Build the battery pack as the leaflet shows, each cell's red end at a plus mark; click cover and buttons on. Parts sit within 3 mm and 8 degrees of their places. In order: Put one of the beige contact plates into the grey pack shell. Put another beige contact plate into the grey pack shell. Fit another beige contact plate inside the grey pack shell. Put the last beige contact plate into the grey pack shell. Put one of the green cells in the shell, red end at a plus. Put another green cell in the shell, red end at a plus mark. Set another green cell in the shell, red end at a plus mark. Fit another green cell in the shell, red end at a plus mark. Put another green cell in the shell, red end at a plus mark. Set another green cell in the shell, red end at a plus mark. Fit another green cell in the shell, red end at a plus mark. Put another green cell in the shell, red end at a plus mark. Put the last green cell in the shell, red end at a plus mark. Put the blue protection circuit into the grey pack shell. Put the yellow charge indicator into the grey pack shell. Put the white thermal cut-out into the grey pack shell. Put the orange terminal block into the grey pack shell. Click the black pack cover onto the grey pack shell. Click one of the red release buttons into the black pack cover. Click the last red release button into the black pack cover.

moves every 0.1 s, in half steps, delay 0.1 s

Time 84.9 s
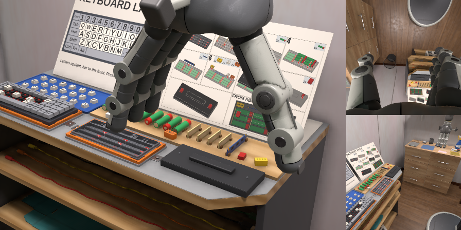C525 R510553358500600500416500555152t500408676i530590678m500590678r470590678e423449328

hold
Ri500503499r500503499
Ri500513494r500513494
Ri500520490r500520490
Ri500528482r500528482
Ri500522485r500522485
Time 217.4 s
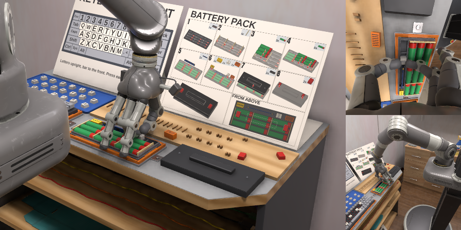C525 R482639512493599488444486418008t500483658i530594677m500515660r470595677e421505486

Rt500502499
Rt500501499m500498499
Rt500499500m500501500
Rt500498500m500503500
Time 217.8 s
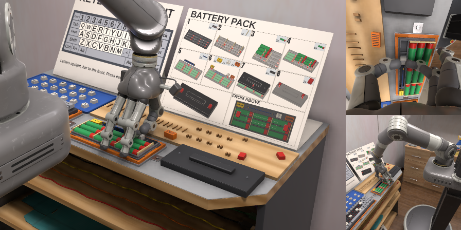C525 R482639512493599488444486418009t500483658i530595677m500515660r470595677e421505486

hold
Rt500498500i500507497m500502500r500507497
hold
R500492500i500506497r500506497
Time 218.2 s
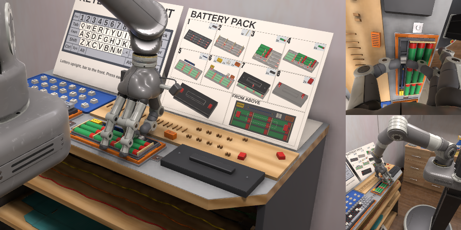C525 R482639512493599488444486418013t500481658i530599675m500517660r470599675e421505486

R500484500500498500500
R502476500500484500500i500510493r500510493
R506472502500466500500i500515490r500515490
R514482506502438500500i500516489r500516489
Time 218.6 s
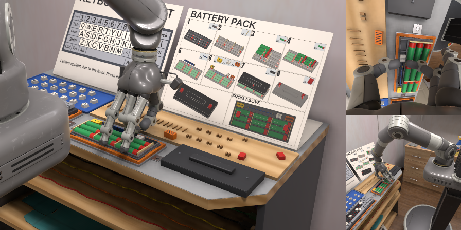C525 R483634512495599488455487412013t500481658i530608669m500517660r470608669e421501484

R520494506502412500500i500513491r500513491
R522498506502400500500i500509493r500510493
R520498506502398500500i500507495r500507495
R520498506502398500500
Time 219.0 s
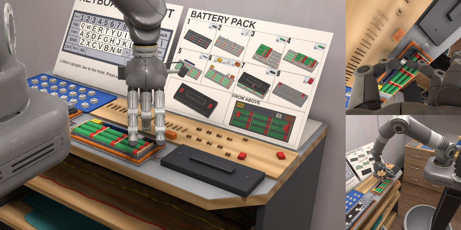C525 R487633513504599489526488404013t500481658i530622659m500517660r470623658e427495482

R522498506502398502500i500503498r500501499
R522500506502398502500r500501499
R522500504502400502500
R522498504502400502500
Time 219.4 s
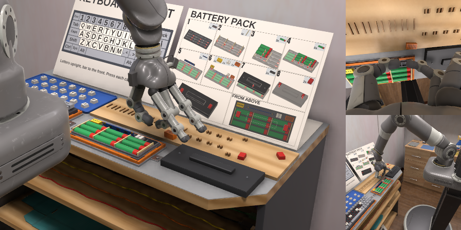C525 R492633514509599495586490450013t500481658i530624658m500517660r470623659e438488478

R524498505500398502500
R524498505500398502500
R524498505500398504500i500502498
R524498505500398504500r500502498
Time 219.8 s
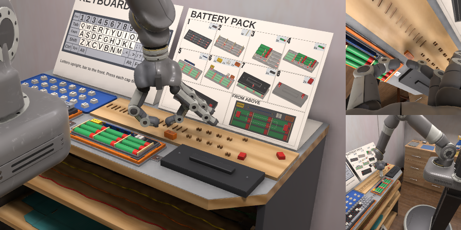C525 R497633516508600502596491527013t500481658i530623658m500517660r470623659e454483472

R522500504498404502500
R516500504498428502500
R510498504500456502500
R506498502500482500500r500503497
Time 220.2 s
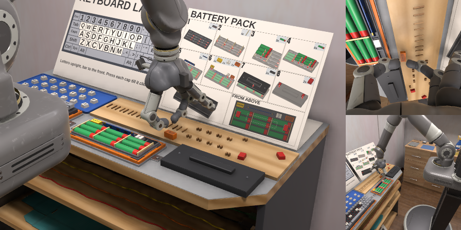C525 R501633517505600505567493574013t500481658i530623659m500517660r470623659e466482467

R502500500500496500500
hold
hold
R500510498500500500500t500498500m500502500
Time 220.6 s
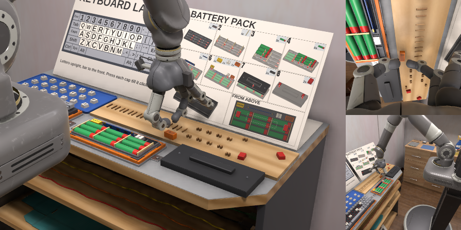C525 R501633517505600505565493575013t500481658i530623659m500517660r470622659e467482467

R500522498500498500500
R500526498
R500524498500498500500
R500516500
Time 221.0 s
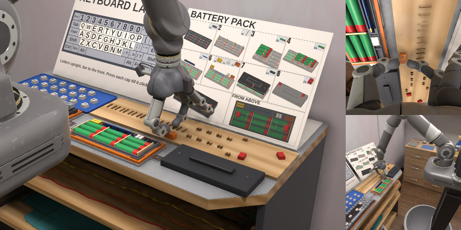C525 R501638516505600505564493576017t500479658i530623659m500519660r470622659e468486469

R500510500
R500506500
hold
hold
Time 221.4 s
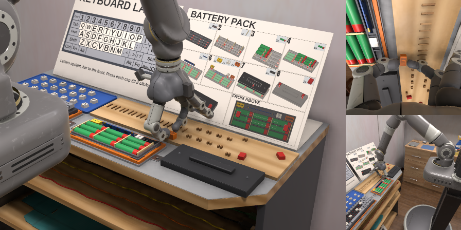C525 R501639517505600505564493577017t500479658i530623659m500519660r470622659e469487469

hold
Rt500506500i500502498m500495500r500502498
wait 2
Rt500504500m500495500r500503497
Rt500500499i500502498m500498498r500503497
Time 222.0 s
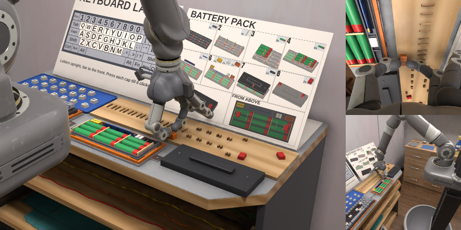C525 R501639517505600505564493577009t500483658i530622659m500515660r470621660e469486469

Rt500501498i500499501m500495497r500499500
Ri500496504r500497503
Rt500503498i500493505m500494497r500495504
R500498500i500492506m500494498r500494504
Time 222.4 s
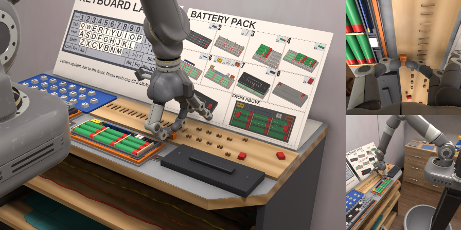C525 R501639517505600505564493577009t500483657i530618663m500514659r470617664e469487469

R500496500i500492506r500493505
R500490500i500492505r500492505
R500486500i500492505r500492505
R498480498500508500500i500493504r500493505
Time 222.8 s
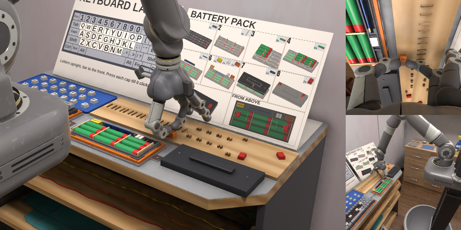C525 R501637517505600505564493577008t500482658i530608670m500514660r470608670e468485469

R496474496500522500500i500492505r500493504
R494476494502548500500
R490490490502578498500i500494503r500500499
R486498490500596498500i500497501r500499500
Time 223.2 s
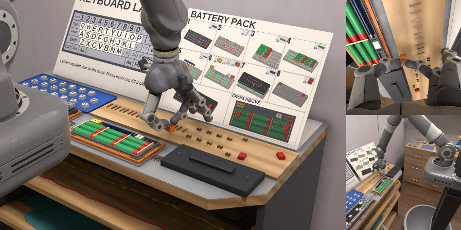C525 R500633515507600504587492548008t500482658i530600674m500514660r470601674e461482469

R484500490500602498500r500497501
R486500488500604498500i500498501r500494503
R488500488500602498500i500496501
R488500490498602498500r500495502
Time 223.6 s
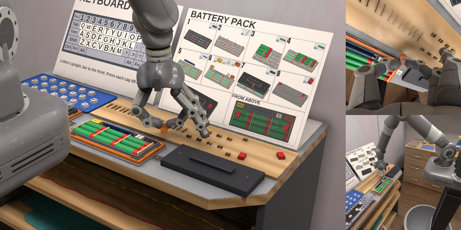C525 R497633513508600498596491472008t500482658i530597675m500514660r470598675e446485475

R486502490498602498500
R486502488498602496500
R488500488498602498500
R488500488498602500500
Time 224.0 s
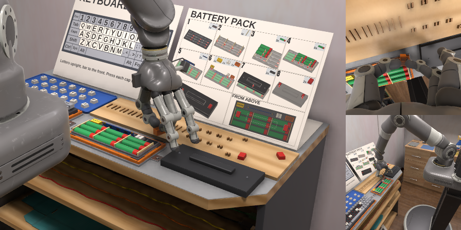C525 R494633510505599491547490412008t500482658i530594676m500514660r470594676e434492480

R490500488496602500500
R490500488496602500500
R488500488498602500500
R490502488498586500500
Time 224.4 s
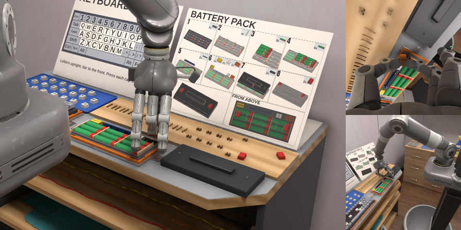C525 R491633508496599488470488405008t500482658i530594676m500514660r470594676e427498484

R494500490498558500500
R498500496498532500500
hold
R500500500
